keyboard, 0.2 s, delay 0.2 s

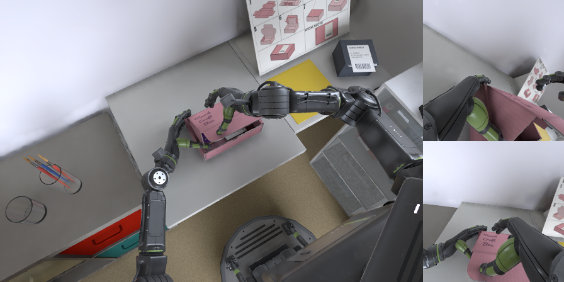R -6 722 371, -45 87 -22, -29 9 95, 80, tips 16 -1 124, 24 94 125, 7 94 125, -10 40 66, -22 39 60. L -59 838 393, 87 19 45, 48 -12 -87, 96, tips 16 27 114, 21 -117 117, 4 -118 119, -12 -117 115, -28 -113 96. Base. Camera 903, -2 92 38, 100 2 0

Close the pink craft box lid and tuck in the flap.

R> f10 s1 i2 l2 thumb -1 0 0 L> thumb 0 -12 4 index 0 7 2 middle 0 5 2
